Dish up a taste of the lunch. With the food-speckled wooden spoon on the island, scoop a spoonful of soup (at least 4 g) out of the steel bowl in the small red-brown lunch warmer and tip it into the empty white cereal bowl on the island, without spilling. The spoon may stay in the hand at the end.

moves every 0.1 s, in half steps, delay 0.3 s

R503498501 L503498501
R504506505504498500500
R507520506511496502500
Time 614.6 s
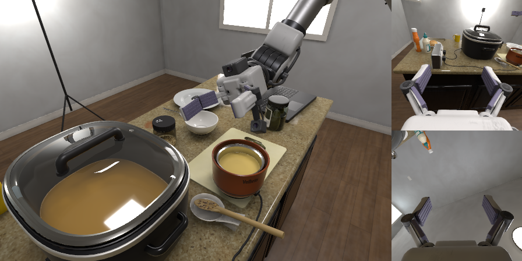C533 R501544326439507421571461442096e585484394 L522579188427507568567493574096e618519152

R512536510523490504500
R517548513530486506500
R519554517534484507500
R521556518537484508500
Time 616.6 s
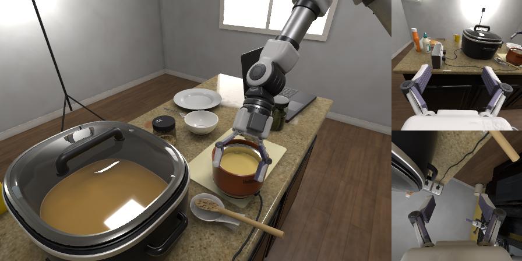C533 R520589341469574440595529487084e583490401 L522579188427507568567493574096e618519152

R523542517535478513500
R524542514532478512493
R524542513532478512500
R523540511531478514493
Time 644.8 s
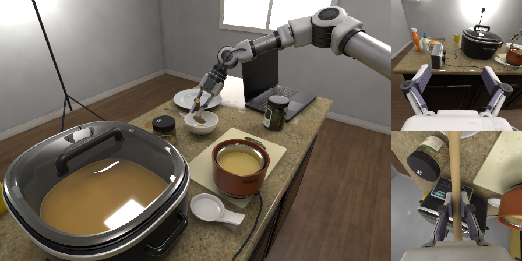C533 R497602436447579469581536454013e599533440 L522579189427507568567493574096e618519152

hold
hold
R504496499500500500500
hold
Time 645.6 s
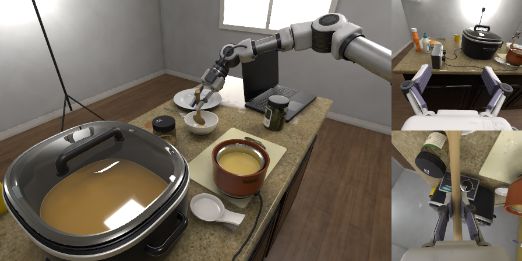C533 R496599440442572461577533446013e601537442 L522579189427507568567493574096e618518152

R505492492506498498500
R505490483513494495500
R506488475521490492500
R505490466527488488500
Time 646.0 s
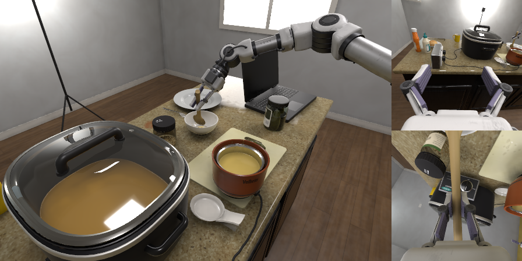C533 R496599440442572462577533446013e602538442 L522579189427507568567493574096e618519152

R507492466531486486500
R507498466532486484500
R506502470531488485500
R503506473531490485500
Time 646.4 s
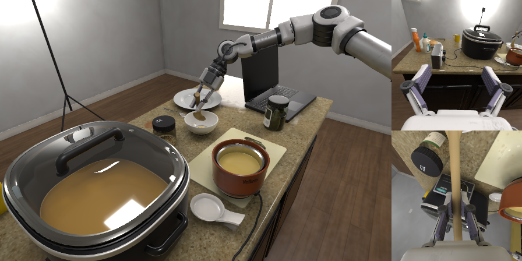C533 R496598435450581470583536457013e600532440 L522579189427507568567493574096e618519152

R504512475532490484500
R504516477532490484500
R508518480532490484500
R505520483532492482500
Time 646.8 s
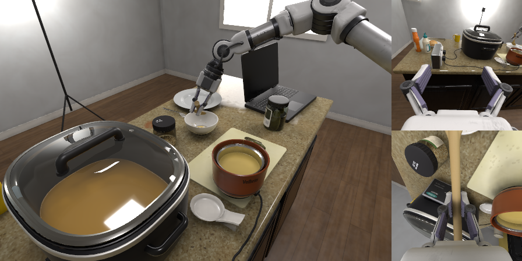C533 R497599429461591485590534472013e593522433 L522579189427507568567493574096e618518152

R505522485532494482500
R504520488530494483500
R504514492522496485500
R505512496517498489500
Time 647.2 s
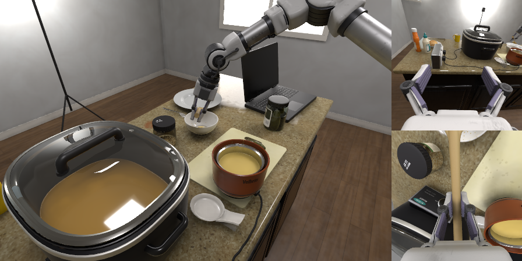C533 R497603426473596505595527485013e583514424 L522579189427507568567493574096e618519152

R504506499
hold
R503498501500500500500
hold
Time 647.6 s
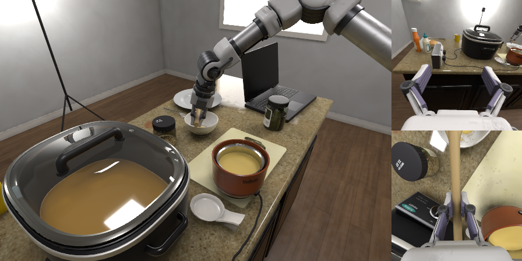C533 R497607424482596519598520491013e574511415 L522579189427507568567493574096e618519152

hold
hold
hold
R503498501
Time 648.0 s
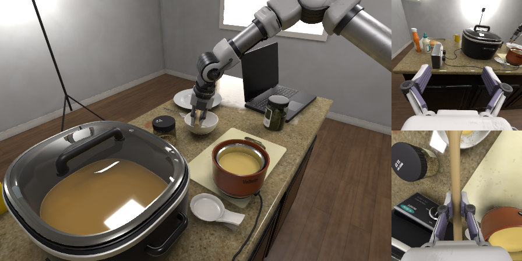C533 R497607424482596519598520491013e573511414 L522579189427507568567493574096e618519152

hold
R503498501
R503498501
hold
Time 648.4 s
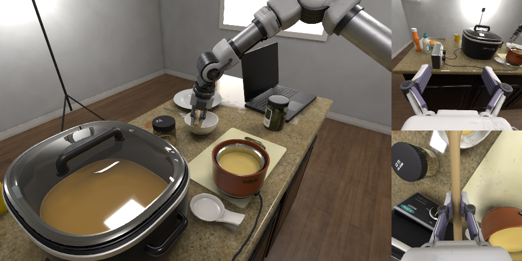C533 R497607424482596519598520491013e573511414 L522579189427507568567493574096e618519152

hold
hold
hold
hold
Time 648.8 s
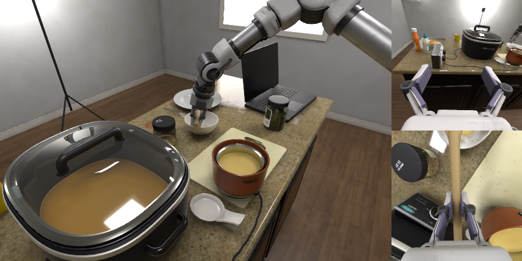C533 R497607424482596519598520491013e573511414 L522579189427507568567493574096e618519152

hold
hold
hold
hold
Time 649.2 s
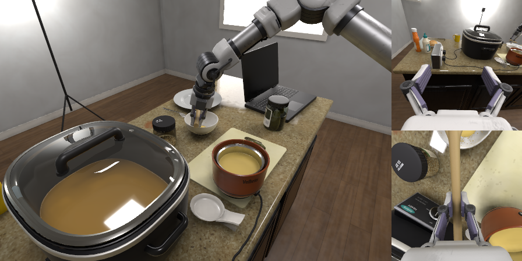C533 R497607424482596519598520491013e573511414 L522579189427507568567493574096e618519152

hold
hold
hold
hold
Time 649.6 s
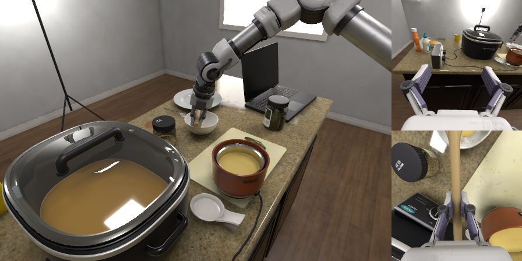C533 R497607424482596519598520491013e573511414 L522579189427507568567493574096e618519152

hold
hold
hold
hold
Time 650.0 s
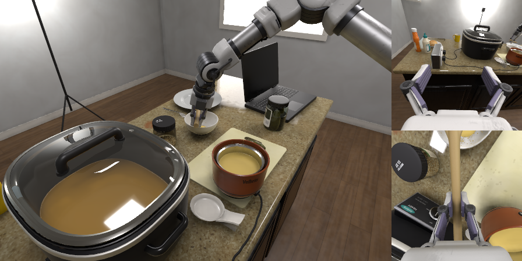C533 R497607424482596519598520491013e573511414 L522579189427507568567493574096e618519152

done
